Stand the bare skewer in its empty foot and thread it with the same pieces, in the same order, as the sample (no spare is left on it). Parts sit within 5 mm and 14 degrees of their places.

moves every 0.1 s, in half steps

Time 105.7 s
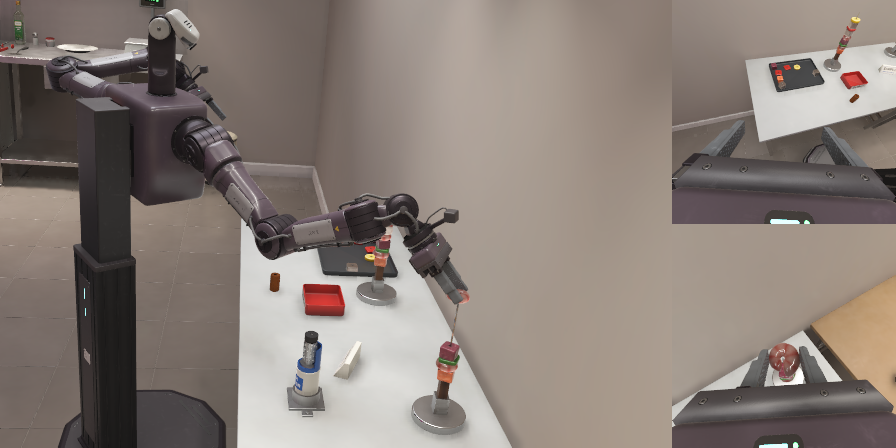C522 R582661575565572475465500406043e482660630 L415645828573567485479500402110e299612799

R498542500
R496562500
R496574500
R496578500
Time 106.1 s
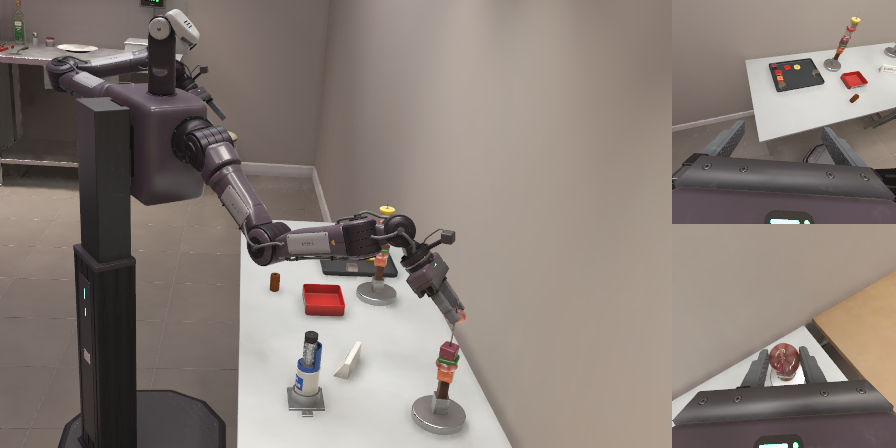C522 R582674575565572475465500406043e477665630 L415645828573567485479500402110e299612799

R496570502
R498554502e476514491
R498536502
R496518500
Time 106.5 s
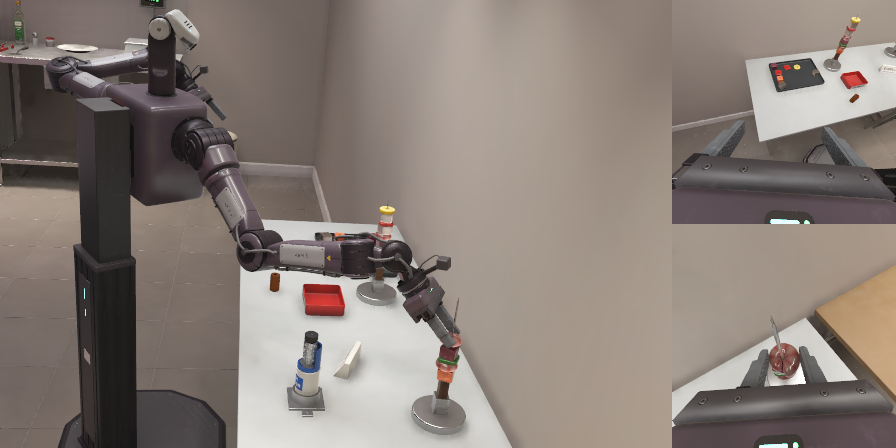C522 R582687575565572475465500406043e472669628 L415645828573567485479500402110e299612799

hold
hold
R498498500
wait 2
R496498502500500500508
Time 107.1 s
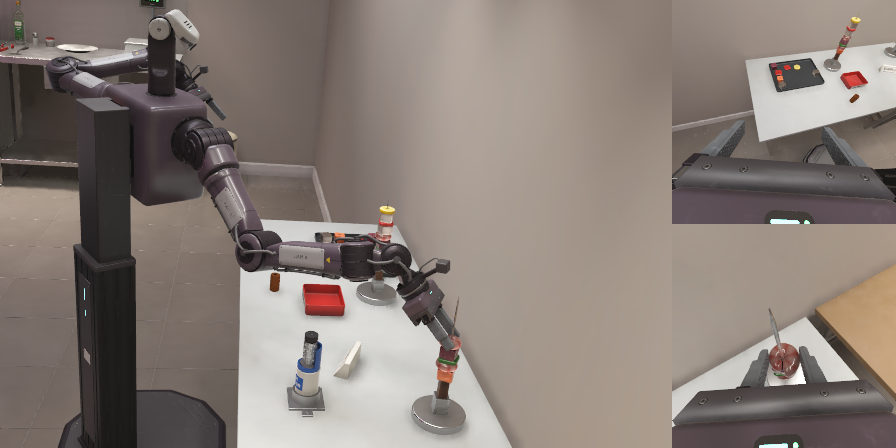C522 R582688575565571475465500406043e472669628 L415645828573567485479500402110e299612799

hold
hold
R498498500
R496496500
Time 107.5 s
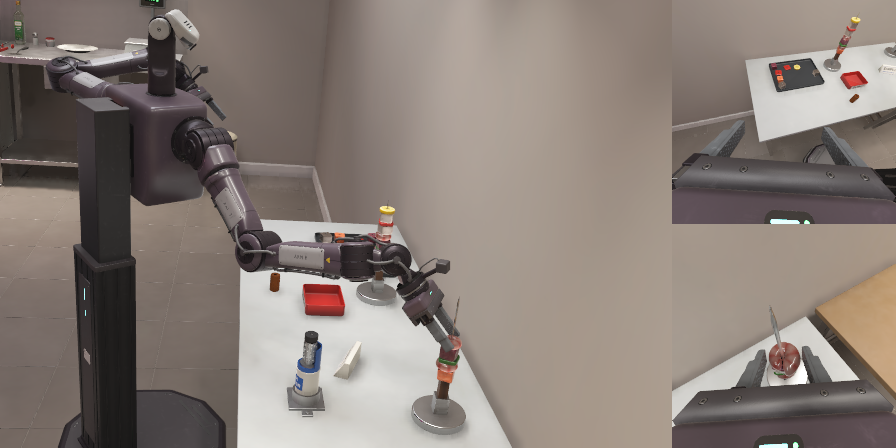C522 R582688575565572475465500406051e472669628 L415645828573567485479500402110e299612799

R484492505
R465486514
R445480527
R432476541
